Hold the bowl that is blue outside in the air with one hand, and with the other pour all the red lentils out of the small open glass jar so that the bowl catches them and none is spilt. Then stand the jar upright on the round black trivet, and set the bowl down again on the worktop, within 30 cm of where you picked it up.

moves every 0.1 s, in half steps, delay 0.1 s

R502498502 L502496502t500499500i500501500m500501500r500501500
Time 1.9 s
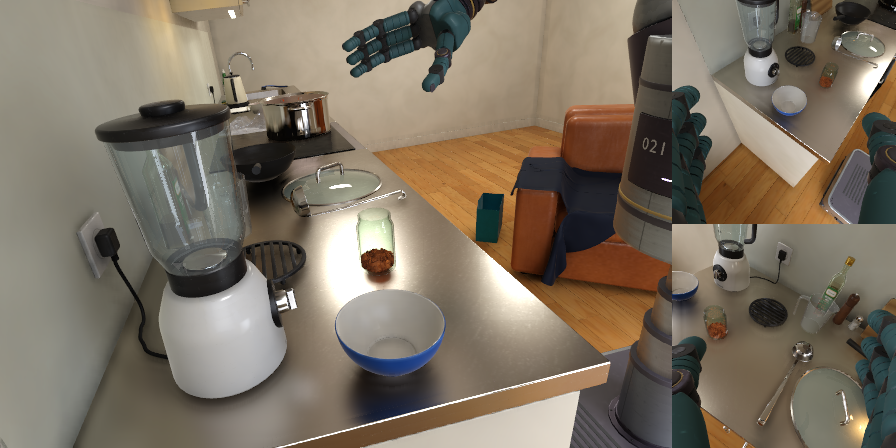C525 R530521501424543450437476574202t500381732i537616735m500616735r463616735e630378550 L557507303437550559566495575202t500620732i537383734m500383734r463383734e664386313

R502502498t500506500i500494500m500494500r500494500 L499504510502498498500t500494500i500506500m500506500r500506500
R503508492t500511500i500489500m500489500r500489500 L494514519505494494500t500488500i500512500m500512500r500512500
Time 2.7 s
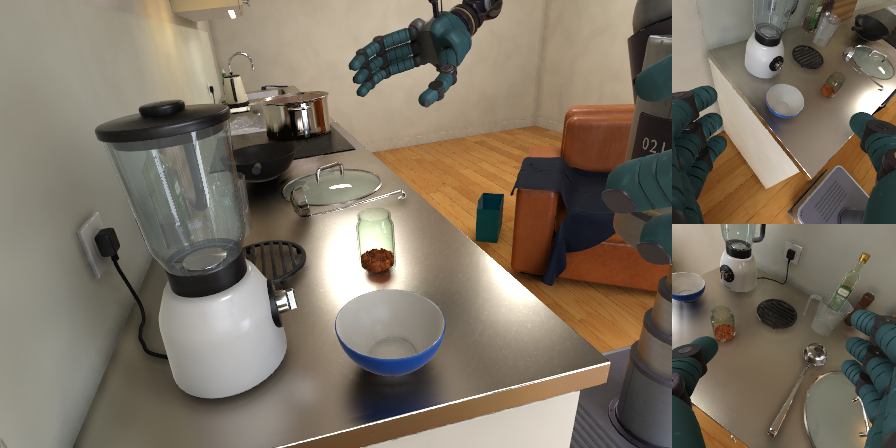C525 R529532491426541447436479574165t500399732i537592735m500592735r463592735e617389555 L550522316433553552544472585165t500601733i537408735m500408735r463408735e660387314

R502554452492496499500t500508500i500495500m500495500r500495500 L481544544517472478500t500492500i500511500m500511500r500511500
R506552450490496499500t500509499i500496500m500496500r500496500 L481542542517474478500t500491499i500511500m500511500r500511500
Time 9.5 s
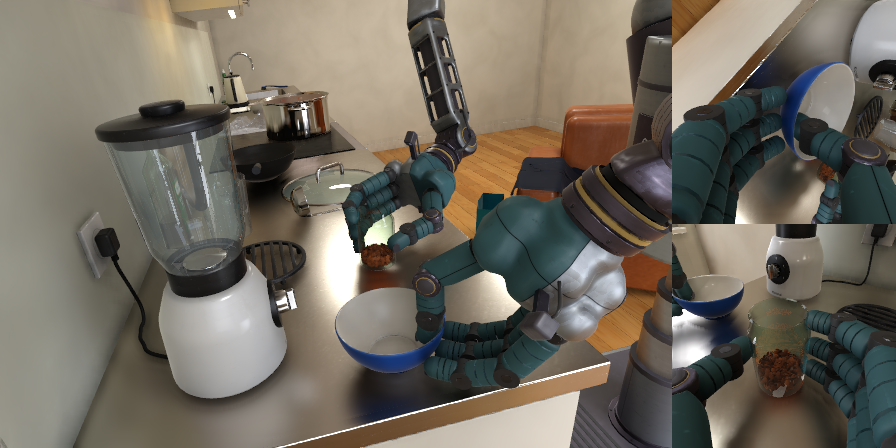C525 R509585426437526427424497565064t500448732i537537734m500540735r463540735e565464542 L523589354445578530431438537002t500516731i537492734m500486734r463490733e612418320

R492434499513480526500 L503458512502506502500
R490438497517474530500 L502460516502506502500
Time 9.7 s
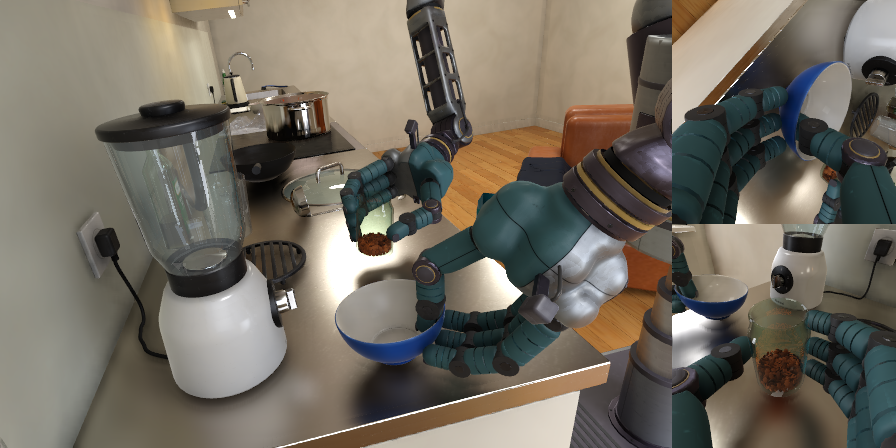C525 R508578426439524424421487559064t500448732i537537734m500540735r463540735e565458541 L523585355446578531432438539001t500515730i537493733m500486734r463492732e614415319

R488444497518472532500 L501462522502508502500i500507497m500514494r500505498
R486446496520472533500 L503466527502510504500
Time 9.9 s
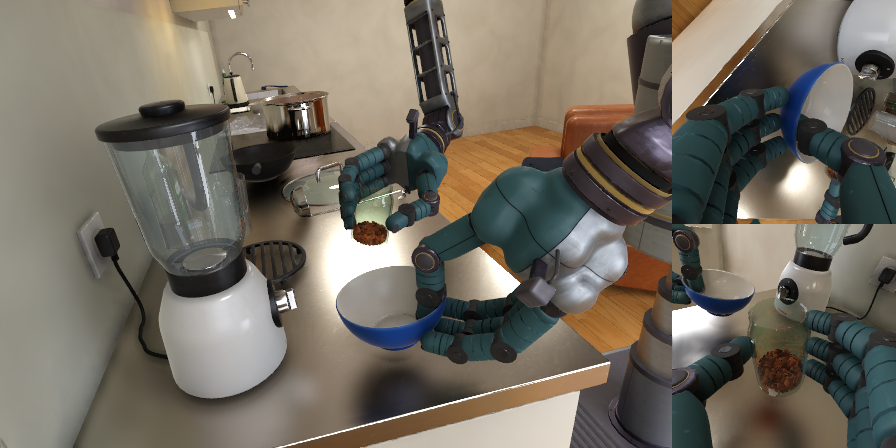C525 R507573425445523420417474550064t500448732i537537734m500540735r463540735e565451540 L523582357446578532433437540000t500514730i537495733m500486734r463494731e616413319

R486450496520474533500 L505470531504510504500
R485450492520474535500 L504474533504510502500
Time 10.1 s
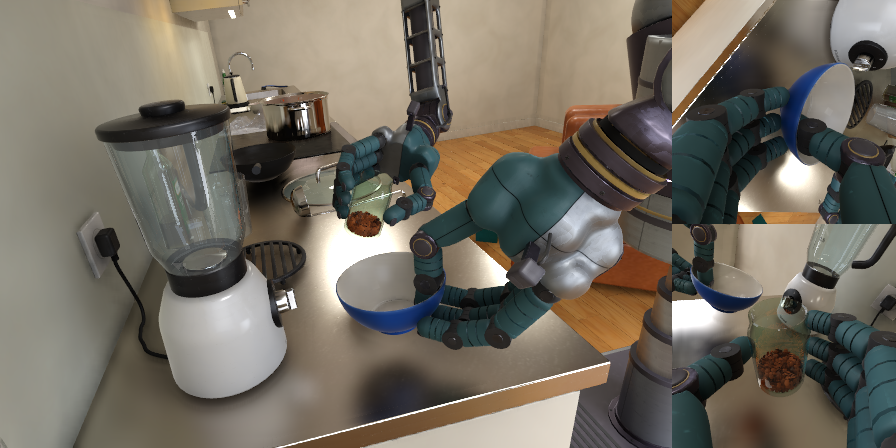C525 R505568425450523416417461539064t500448732i537537734m500540735r463540735e566445538 L523579360447577534435437542000t500514730i537495733m500486734r463494731e617411319

R483456490518472532500 L502476534504510502500
R481456490518472532500 L502480534502510502500m500515494r500502500e503506494
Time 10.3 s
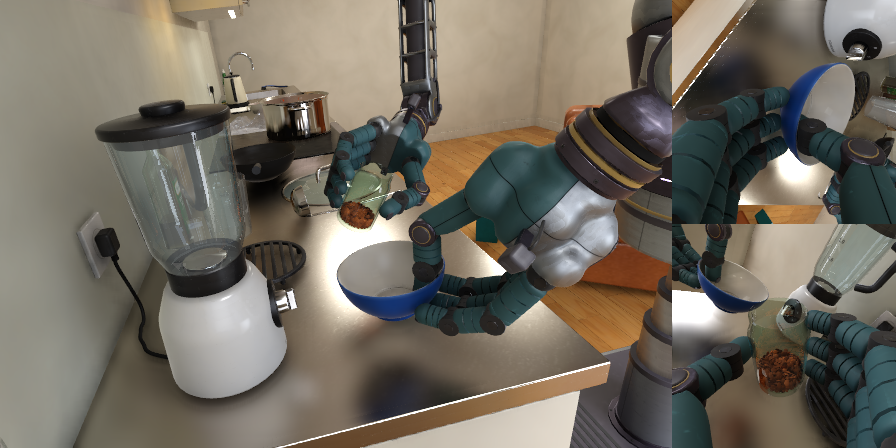C525 R504564424456523413419448527064t500448732i537537734m500540735r463540735e566441535 L523577363448577537437436544000t500514730i537495733m500486734r463494731e618410319

R479458490520474533500 L504484537502510502500e498508496
R479458488520474533500 L504486539504510504500e492508501
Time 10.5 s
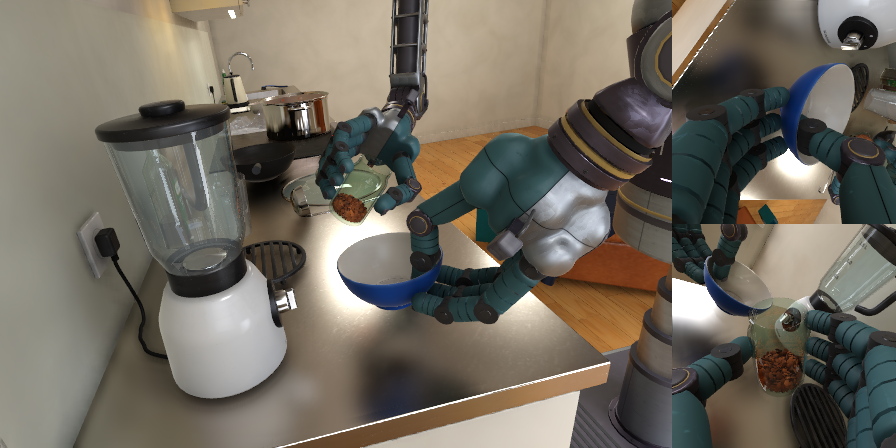C525 R502560422462525411423437515064t500448732i537537734m500540735r463540735e566436533 L523576367449577538439436546000t500514730i537495732m500486734r463494732e618410319

R480460484520474533500 L504488539504512504500e487508505
R478464481518474532500 L504490539504510502500
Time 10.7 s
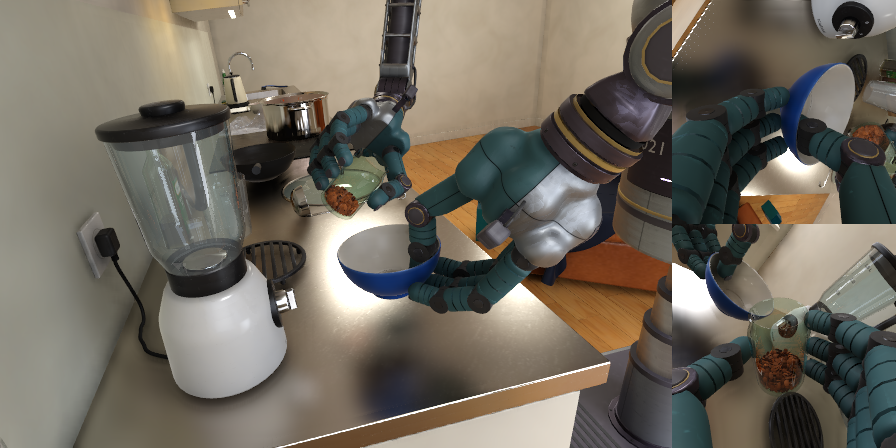C525 R500556421468527409431428503064t500448732i537537734m500540735r463540735e566432529 L523575371450576541441435548000t500514730i537495732m500486734r463494732e617410320

R478466477518474534500 L504490539502510502500
R476468477520476535500 L504492539504510502500
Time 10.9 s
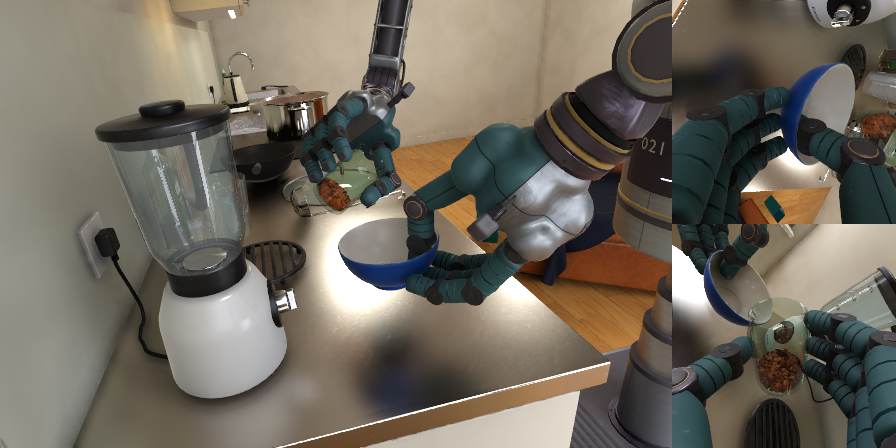C525 R497553418474530408440420491064t500448732i537537734m500540735r463540735e566429526 L523575375451576543443435550000t500514730i537495732m500486734r463494732e616410321

R475470471520476533500 L504494539504510504500
R476476465520474533500 L504496535504508502500
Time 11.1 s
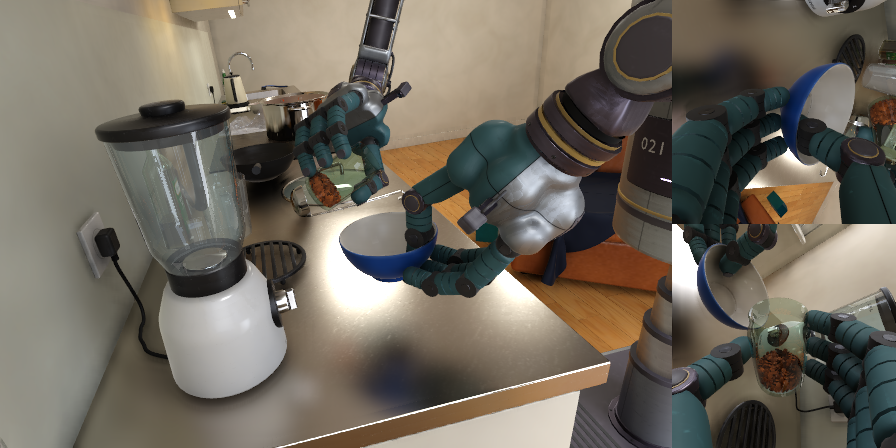C525 R495551416478534408452415480064t500448732i537537734m500540735r463540735e566426522 L523574379452575545445434551000t500514730i537495732m500486734r463494732e615411321

R476484461520474533500 L504494533502506502500
R479488459520476533500 L503494529502506502500m500516493
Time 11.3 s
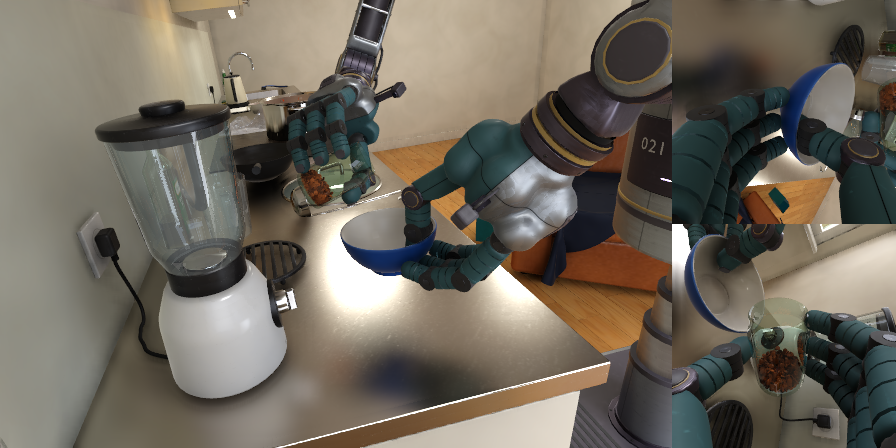C525 R492549412484538409465412469064t500448732i537537734m500540735r463540735e565424517 L523574383453575547447434552000t500514730i537495732m500486734r463494732e614411322

R483494458519478530500 L505496523
R487498458517480528500 L504496517502502502500
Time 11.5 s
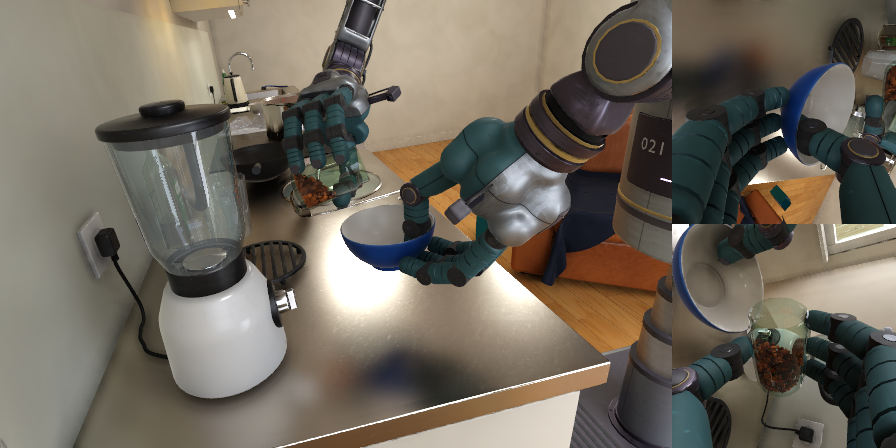C525 R490549407487543410478411460064t500448732i537537734m500540735r463540735e565423512 L523574385453575548448433553000t500514730i537495732m500486734r463494732e614412322

R490502463513484524500 L505496511
R494504467512488519500
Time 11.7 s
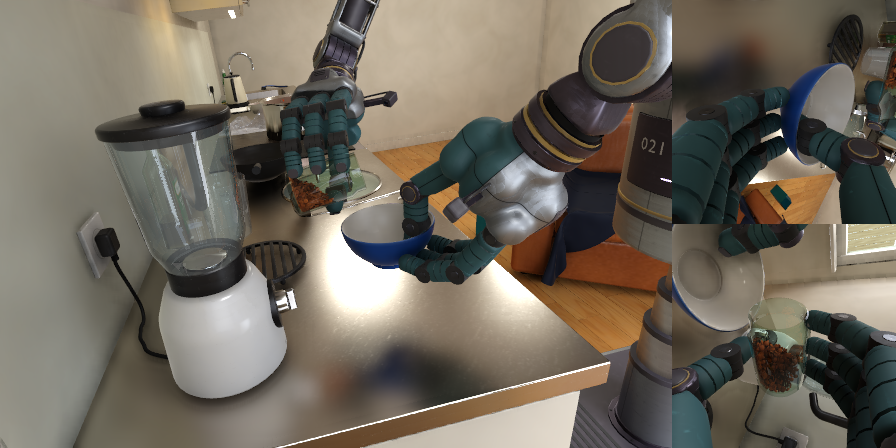C525 R489550403490546412489412455064t500448732i537537734m500540735r463540735e564423507 L523574386453574548448433553000t500514730i537495732m500486734r463494732e614412322

R497504475510490515500
R501502478507492513500
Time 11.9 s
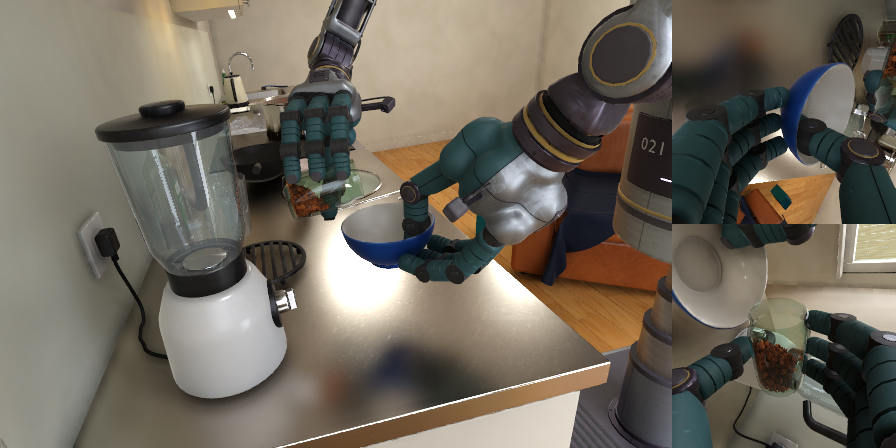C525 R488551400491549413496413451064t500448732i537537734m500540735r463540735e564423504 L524574386453574548448433553000t500514730i537495732m500486734r463494732e614412322

R499500490
R502498498502500502500
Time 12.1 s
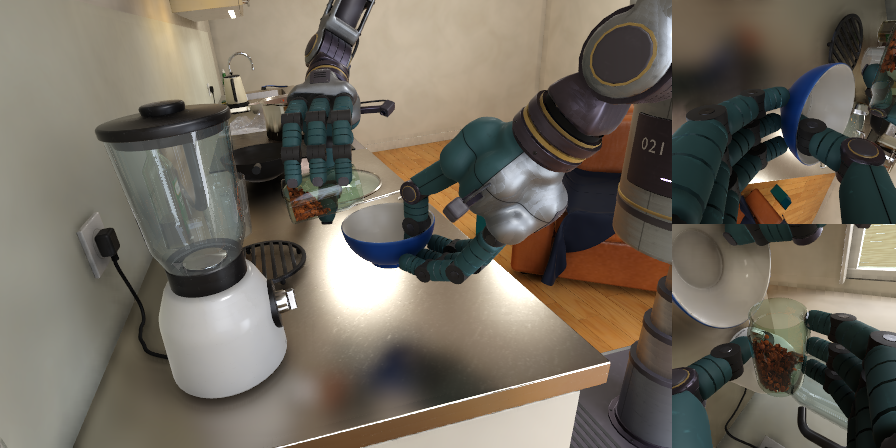C525 R488552398491550414499414450064t500448732i537537734m500540735r463540735e563424503 L524574386453574548448433553000t500514730i537495732m500486734r463494732e614412322

hold
L502494502
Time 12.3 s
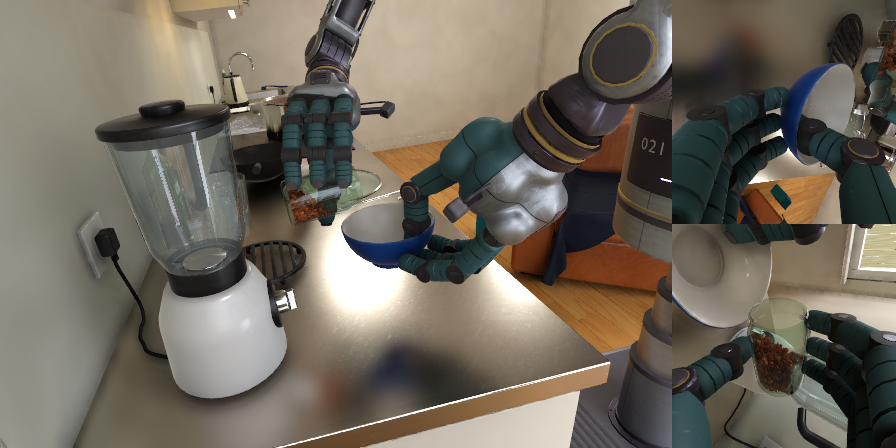C525 R488552398491551414499414449064t500448732i537537734m500540735r463540735e563423503 L524574386453574548448433553000t500514730i537495732m500486734r463494732e614412322

hold
hold
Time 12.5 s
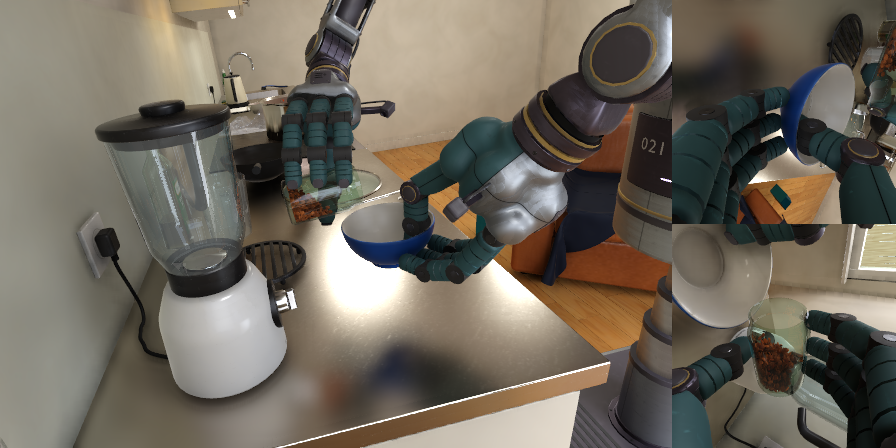C525 R488552398491551414499414449064t500448732i537537734m500540735r463540735e563423503 L524574386453574548448433553000t500514730i537495732m500486734r463494732e614412322

Li500504498m500517493r500501500
L504496502
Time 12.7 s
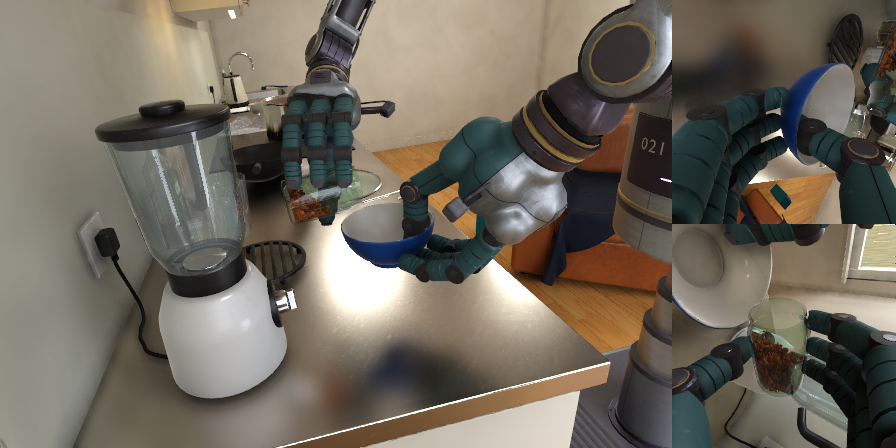C525 R488552398491551414499414449064t500448732i537537734m500540735r463540735e563423503 L523574386453574548448433553000t500514730i537495732m500486734r463494732e614412322

R504494502
hold
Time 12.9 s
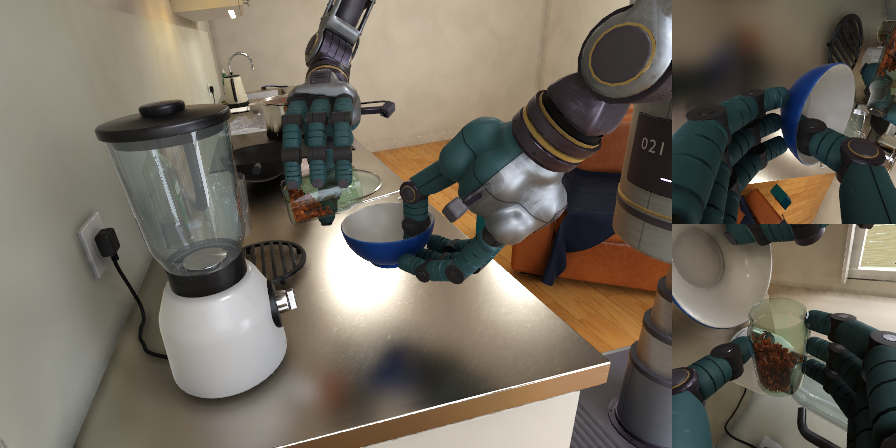C525 R488552398491551414499414449064t500448732i537537734m500540735r463540735e563423503 L524575386453574548448433553000t500514730i537495732m500486734r463493732e613412322

R504494502500498502500
hold
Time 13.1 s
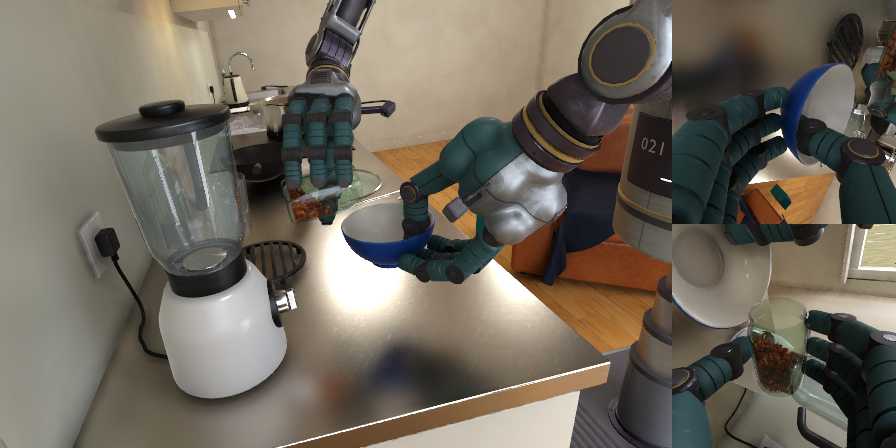C525 R488552398491550414500414449064t500448732i537537734m500540735r463540735e564423503 L524575386453574548448433553000t500514730i537495732m500486734r463493732e613412322

L502496502
R506496499500498504500
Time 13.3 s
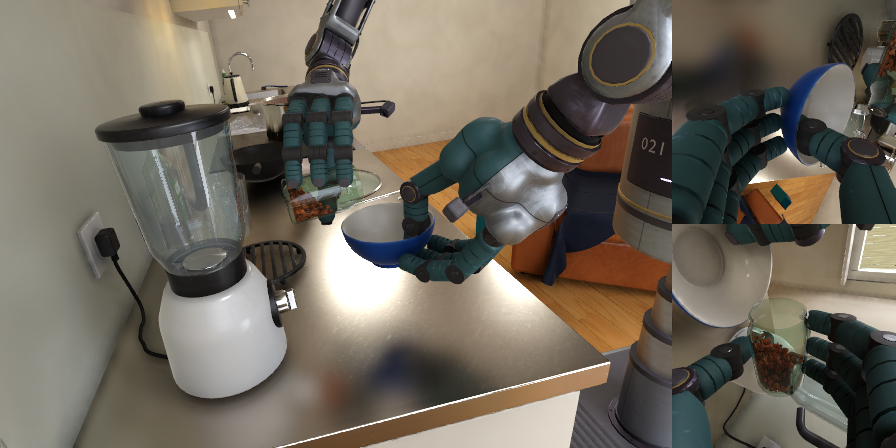C525 R488552398491550414500414449064t500448732i537537734m500540735r463540735e563423503 L524575386453574548448433553000t500514730i537495732m500486734r463493732e613412322

R510494497499496510500
R515490494496492518500 Lm500518492
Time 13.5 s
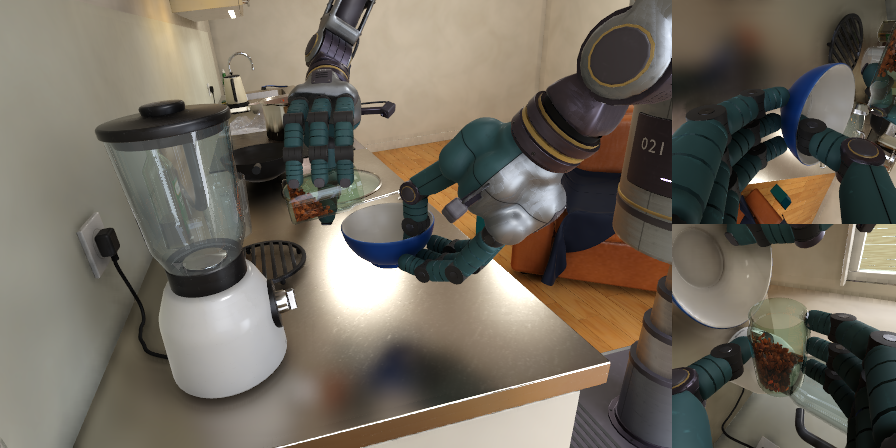C525 R489552398491550414503414450064t500448732i537537734m500540735r463540735e564423504 L523575386453574548448433553000t500514730i537495732m500486734r463493732e613412322

R515486492495488524500
R517486490493484529500e494520513
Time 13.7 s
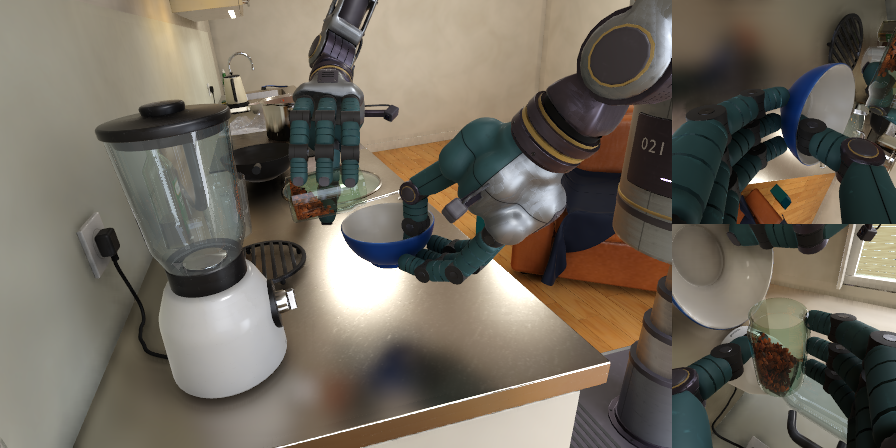C525 R490551397491548413513414451064t500448732i537537734m500540735r463540735e564424506 L523575386453574548448433553000t500514730i537495732m500486734r463493732e613412322

R519484490490484531500
R519488492490486531500
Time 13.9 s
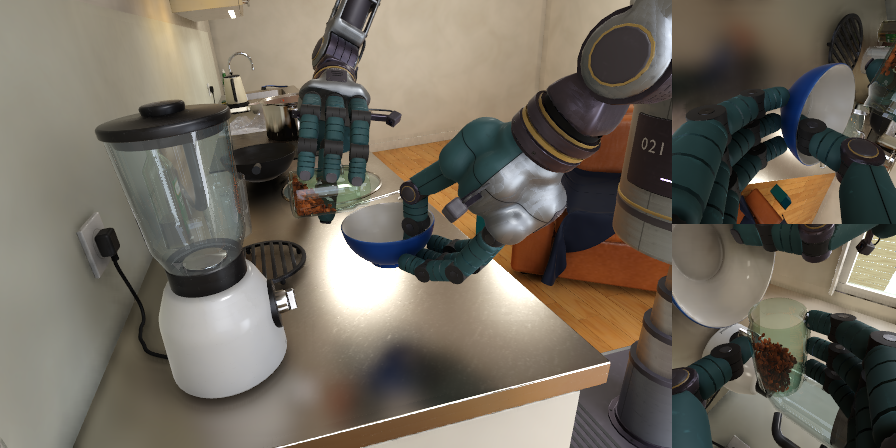C525 R492550395491544411525414455064t500448732i537537734m500540735r463540735e563425508 L523575386453574548448433553000t500514730i537495732m500486734r463493732e613412322

R519490494491488529500
R521496496491488525500e492546549
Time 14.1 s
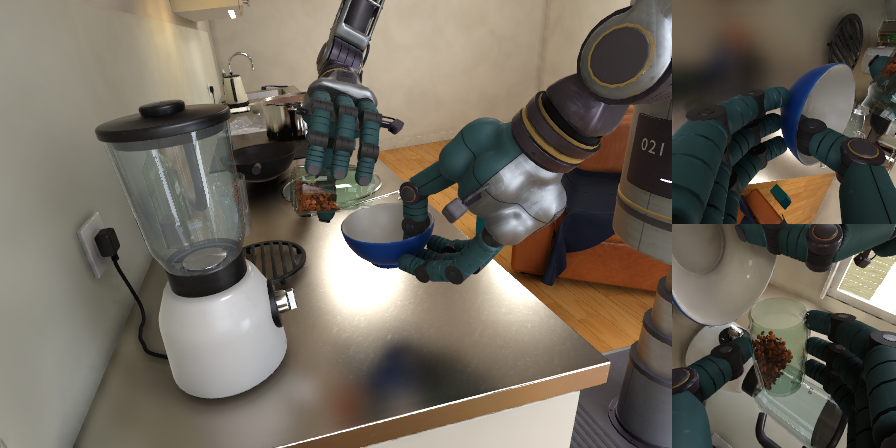C525 R493549395490541409537417459064t500448732i537537734m500540735r463540735e563427511 L523575386453574548448433553000t500514730i537495732m500486734r463493732e613412322

R516496498492490519500e494570584
R509496505492494513500e501580599
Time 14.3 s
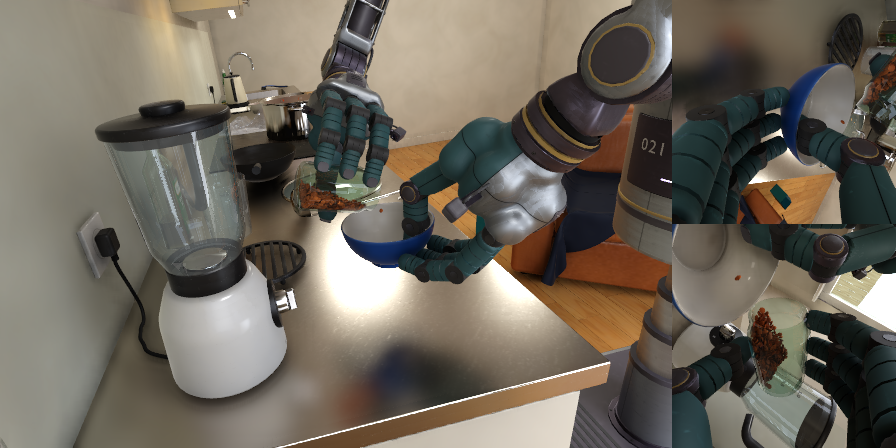C525 R495549394491538408545419462064t500448732i537537734m500540735r463540735e563433520 L523575386453574548448433553000t500514730i537495732m500486734r463493732e613412322

R507492507492496513500e504582591
R509492507490494515500e508590587
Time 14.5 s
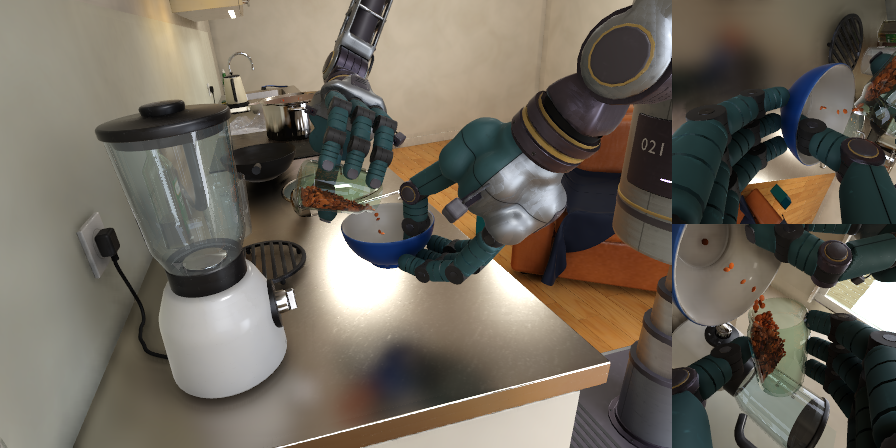C525 R496549394491536407549421464064t500448732i537537734m500540735r463540735e564440529 L523575386453574548448433553000t500514730i537495732m500486734r463493732e614412322

R512490503490494517500e510602586
R511494507490494519500e515606580 L504496500
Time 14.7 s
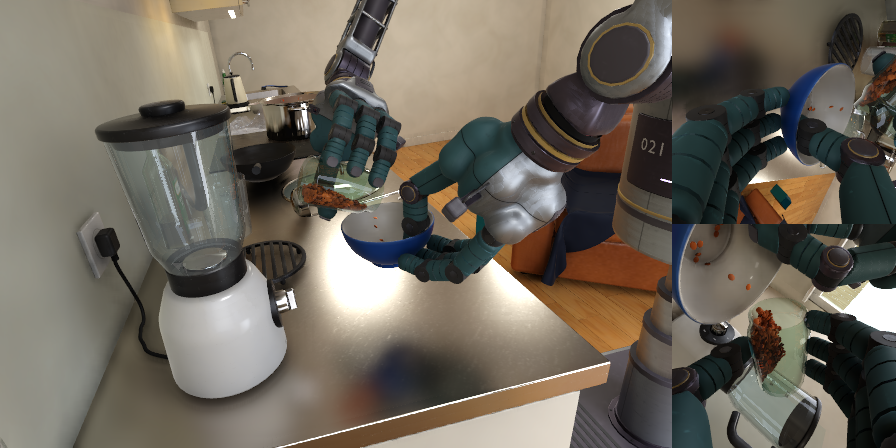C525 R497549395491533406555423467064t500447732i537536734m500540735r463540735e565448538 L524575386453574548448433553000t500514730i537495732m500486734r463493732e613412322

R511492505488496521500e518606571
R511494507488496519500e518604556 Lt500484493i500503499m500519491
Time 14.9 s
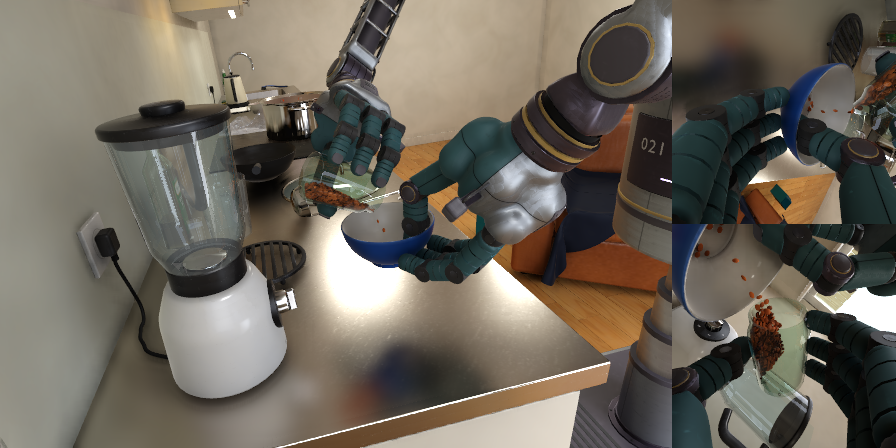C525 R497548395490529405561426471064t500448732i537537734m500540735r463540735e567458546 L524575386453574548448433553000t500514730i537495732m500486734r463493732e613412322

R513494506488496519500e522604553
R513492508488496519500e523600543
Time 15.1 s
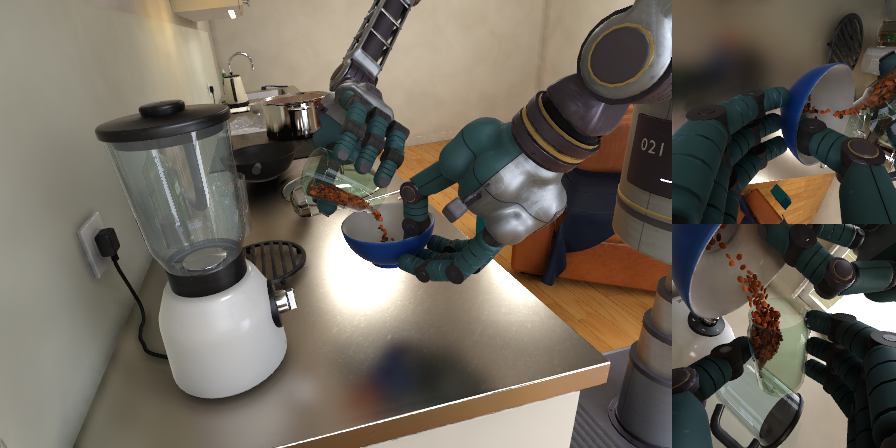C525 R498548396490526404567430474064t500448732i537537734m500540735r463540735e570467552 L524575386453574548448433553000t500513730i537494733m500486734r463493732e614412322

R513492508488496519500e526600539
R511492507488496519500e527602531
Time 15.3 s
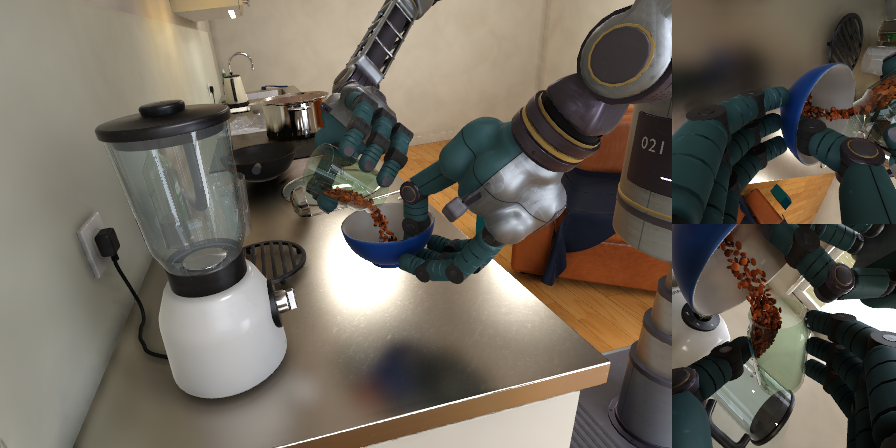C525 R499547396490521403572434478064t500448732i537537734m500540735r463540735e573476556 L523574387453574548448433553000t500513730i537494733m500486734r463493733e613412322

R513498508490496519500e529602528
R511490507488498521500e532602522
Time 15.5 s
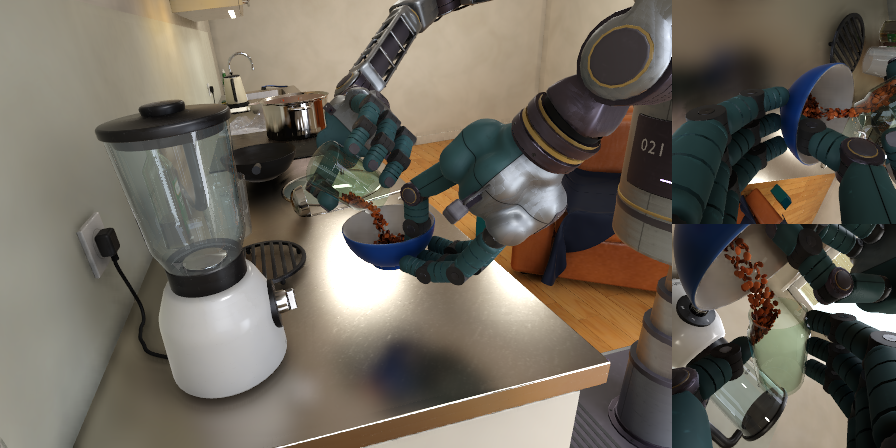C525 R500547397490517402577438481064t500448732i537537734m500540735r463540735e576485560 L523575386453574548448433553000t500513730i537494733m500486734r463493733e614412322

R513496508488498519500e532598516
R513496506488498517500e531592510
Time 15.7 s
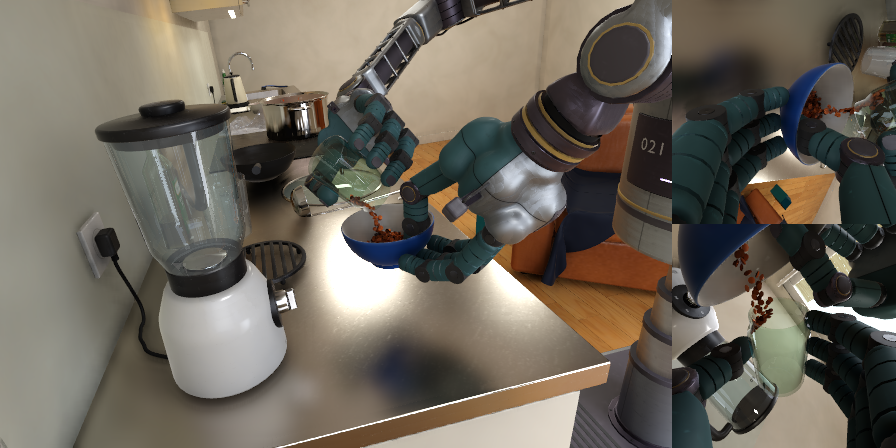C525 R501546398490513401581444484064t500448732i537537734m500540735r463540735e580494562 L524575386453574548448433553000t500513730i537494733m500486734r463493733e613412322

R509496505490500513500e524576503
Re514546500
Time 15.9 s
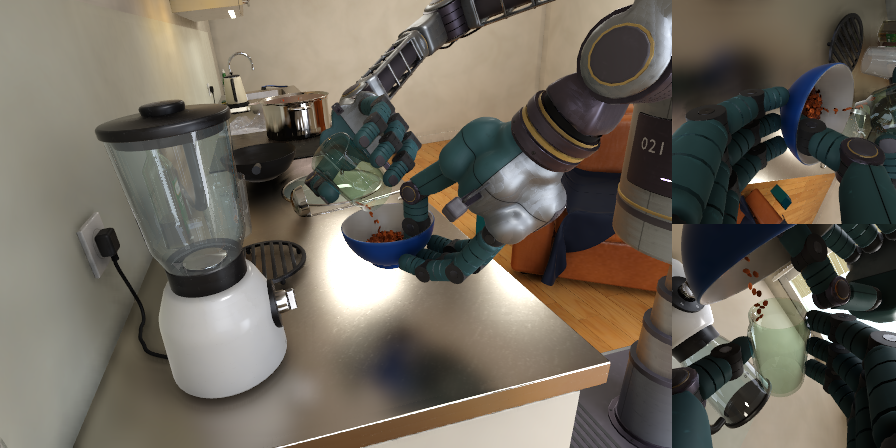C525 R502546398490510401584447486064t500448732i537537734m500540735r463540735e583502563 L524575386453574548448433553000t500513730i537494733m500486734r463493733e613412322

R504496500498500502500
hold
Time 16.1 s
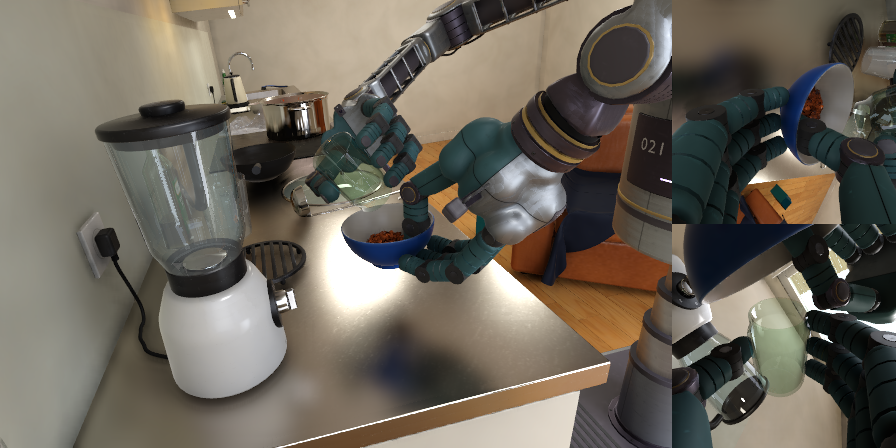C525 R502546399490509401584448487064t500448732i537537734m500540735r463540735e583504564 L524575386453574548448433553000t500513730i537494733m500486734r463493733e613412322

hold
hold
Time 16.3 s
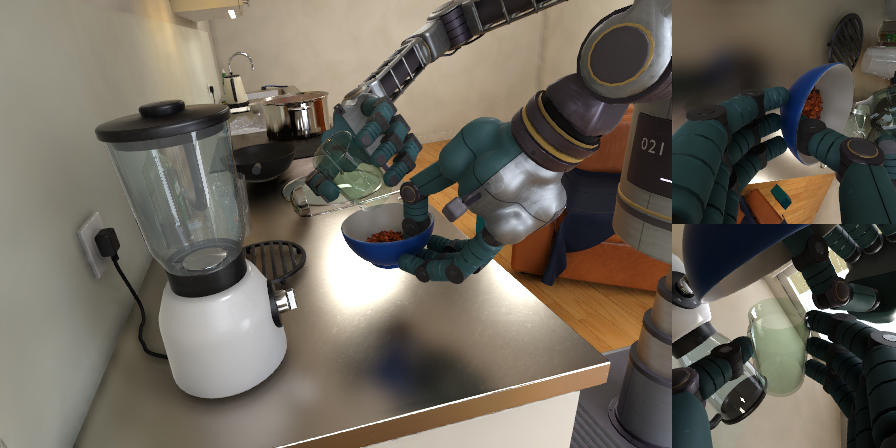C525 R502546399490509401584448487064t500448732i537537734m500540735r463540735e583504564 L524575386453574548448433553000t500513730i537494733m500486734r463493733e613412322

hold
R504496498 Lm500520491r500501500
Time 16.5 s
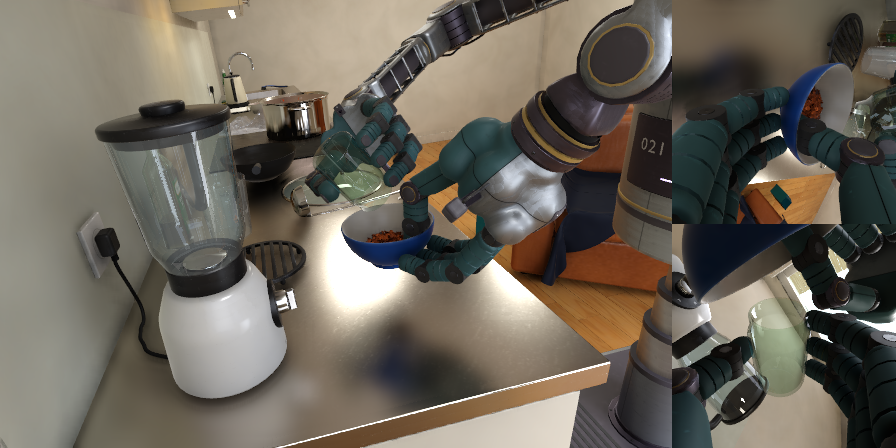C525 R502546399490509401584448487064t500448732i537537734m500540735r463540735e583504564 L524575386453574548448433553000t500513730i537494733m500486734r463493733e613412322

hold
hold
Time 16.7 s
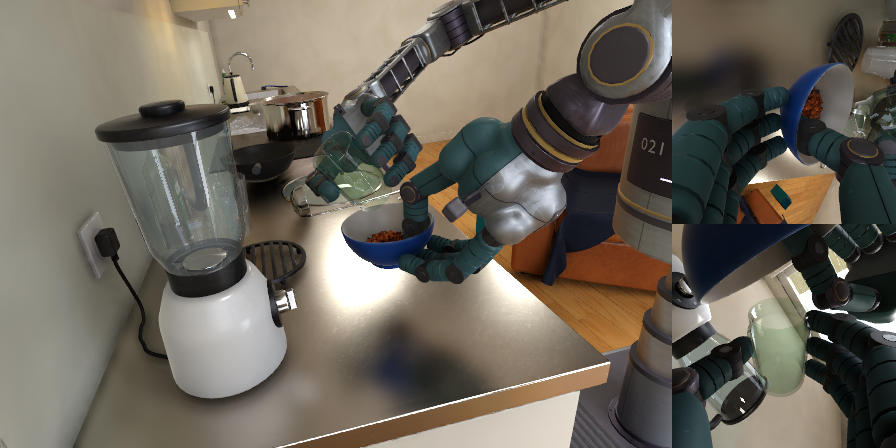C525 R502547398490509401584448487064t500448732i537537734m500540735r463540735e583504564 L524575386453574548448433553000t500513730i537494733m500486734r463493733e613412322

R504494498
hold
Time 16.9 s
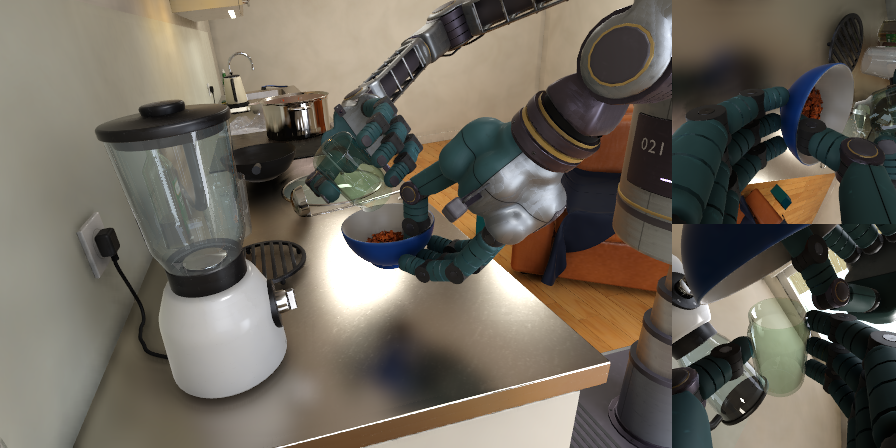C525 R502546398490509401584448487064t500448732i537537734m500540735r463540735e583504564 L524575386453574548448433553000t500513730i537494733m500486734r463493733e613412322

hold
Re501516494
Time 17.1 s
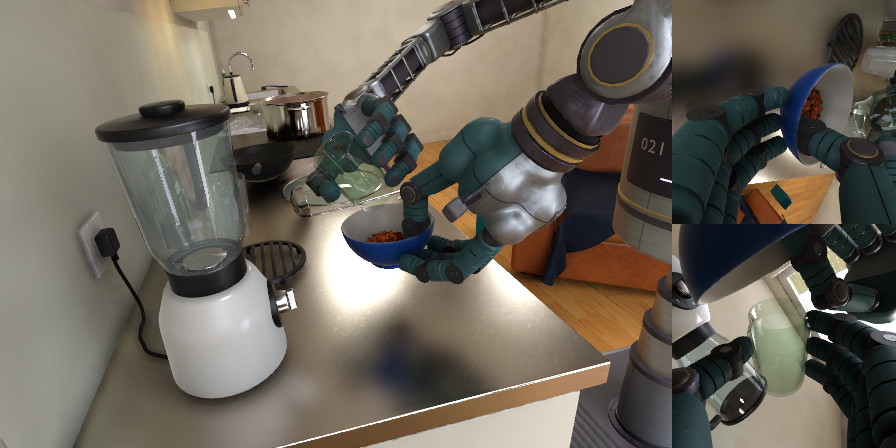C525 R502546398490509401584448487064t500448732i537537734m500540735r463540735e583504564 L524575386453574548448433553000t500513730i537494733m500486734r463493733e613412322

Re509534495
Re513542495
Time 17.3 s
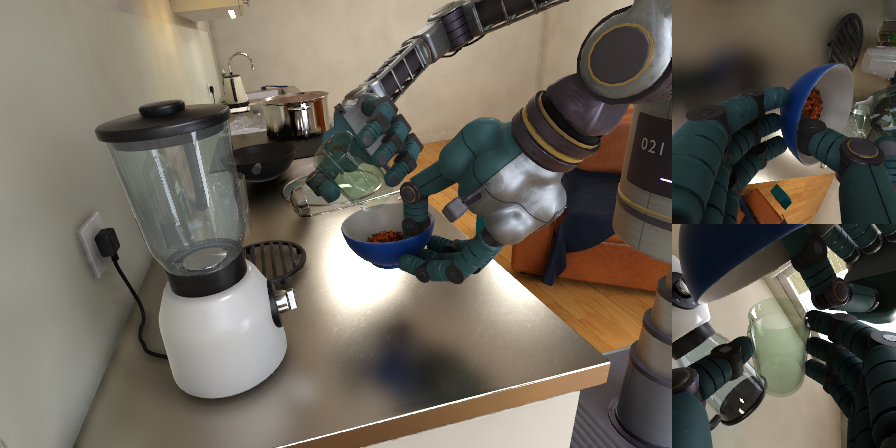C525 R502546398490509401584448487064t500448732i537537734m500540735r463540735e584506564 L524575386453574548448433553000t500513730i537494733m500486734r463493733e613412322

Re513544493
Re513544491 Li500503499m500521490
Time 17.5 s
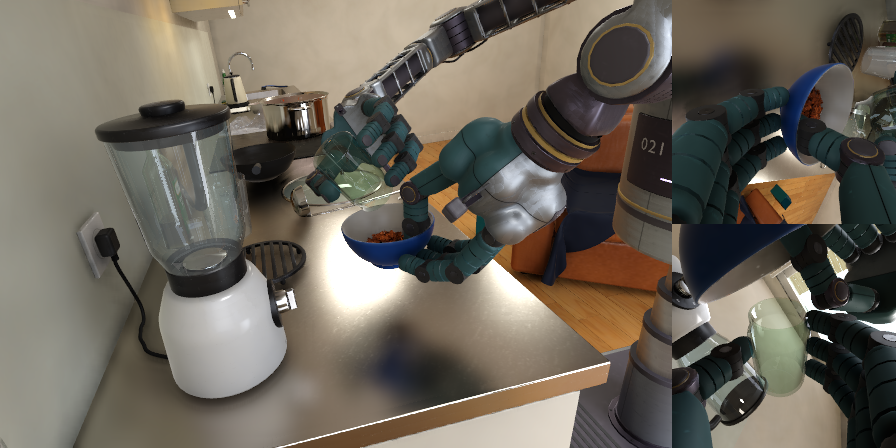C525 R502546398490509401584448487064t500448732i537537734m500540735r463540735e586510564 L524575386453574548448433553000t500513730i537494733m500486734r463493733e613412322

Re515546492
Re515548490
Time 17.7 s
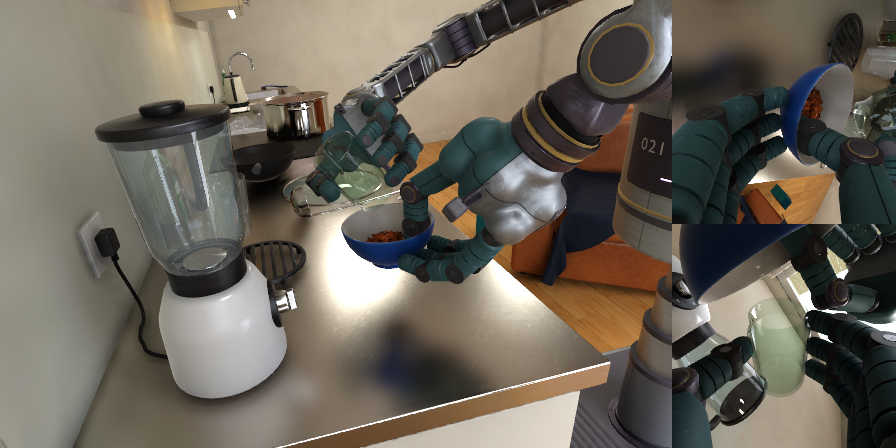C525 R502546398490509401584448487064t500448732i537537734m500540735r463540735e588514563 L524575386453574548448433553000t500513730i537494733m500486734r463493733e613412322

Re516550488
Re516548486
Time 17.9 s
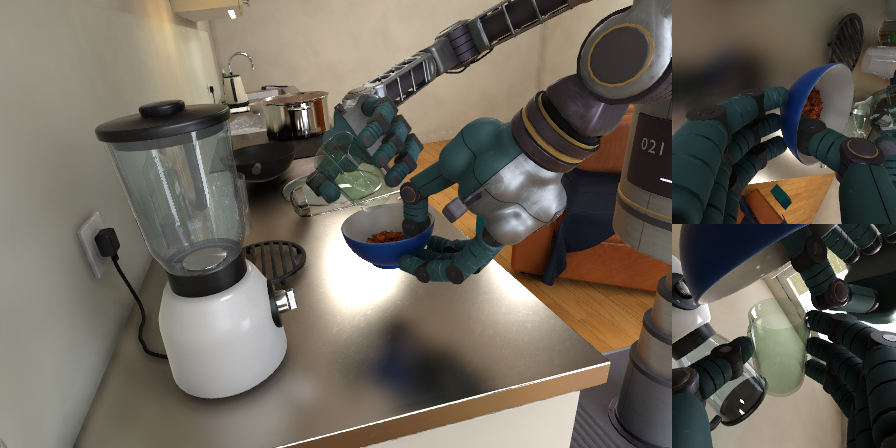C525 R502546398490509401584448487064t500448732i537537734m500540735r463540735e590519563 L524575386453574548448433553000t500513730i537494733m500486734r463493733e613412322

Re514548483
Re516548484
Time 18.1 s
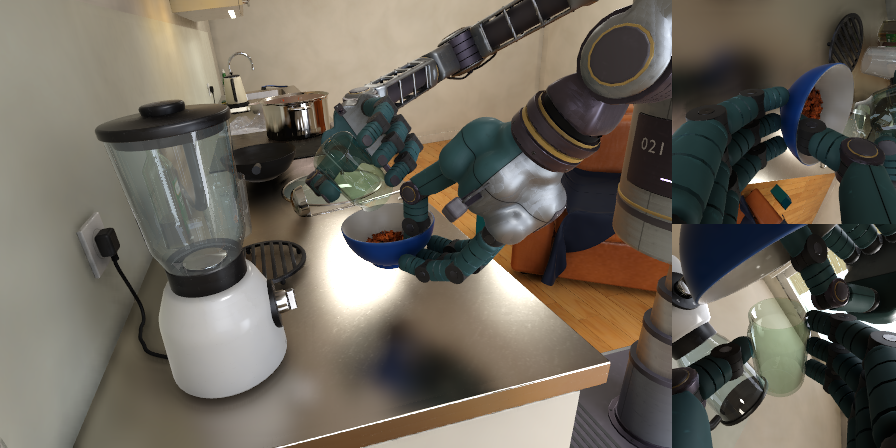C525 R502546398490509401584448487064t500448732i537537734m500540735r463540735e591523562 L524575386453574548448433553000t500513730i537494733m500486734r463493733e613412322

Re516550482
Re517550478
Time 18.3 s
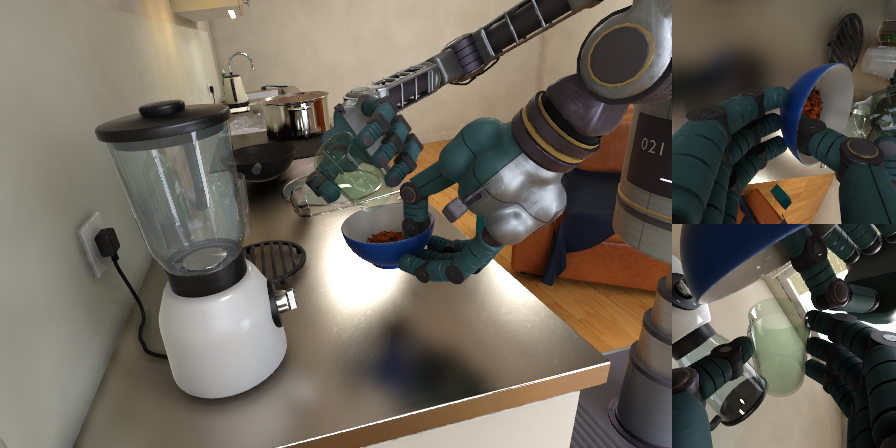C525 R502546398490509401584448487064t500448732i537537734m500540735r463540735e593528561 L524575386453574548448433553000t500513730i537494733m500486734r463493733e613412322

Re517550476
Re517552474
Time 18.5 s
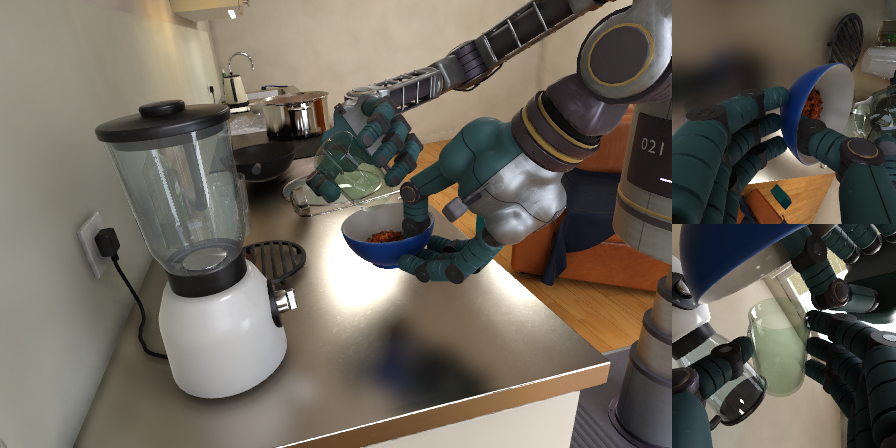C525 R502546398490509401584448487064t500448732i537537734m500540735r463540735e595532559 L524575386453574548448433553000t500513730i537494733m500486734r463493733e613412322

Re517554472
Re518554468
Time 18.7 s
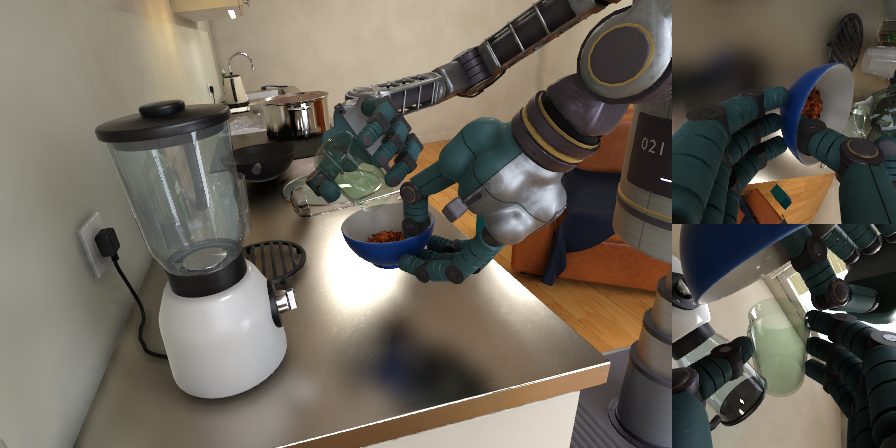C525 R502547398490509401584448487064t500448732i537537734m500540735r463540735e597537557 L524575386453574548448433553000t500513730i537494733m500486734r463493733e613412322

Re518552466
Re518552462
